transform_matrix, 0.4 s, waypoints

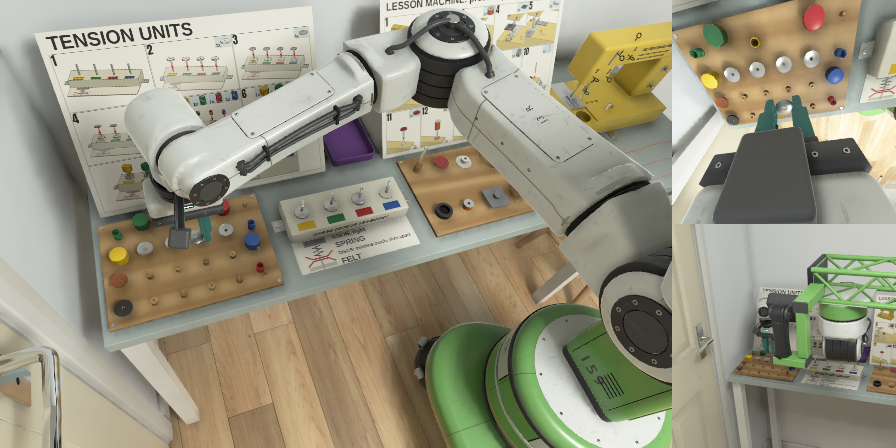R 750 -355 85, 1 0 -100, -100 -4 -1, 24. Base. Camera 722 42 704, -26 -49 -83, -95 30 12
matrix: 0.044 -0.999 0.005 0.750 -0.999 -0.044 -0.002 -0.355 0.002 -0.005 -1.000 0.085; gripper: 0.024
base: 0.000 0.000 0.000

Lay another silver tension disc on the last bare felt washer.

matrix: 0.045 -0.999 0.002 0.585 -0.999 -0.045 0.003 -0.377 -0.003 -0.002 -1.000 0.087; gripper: 0.018
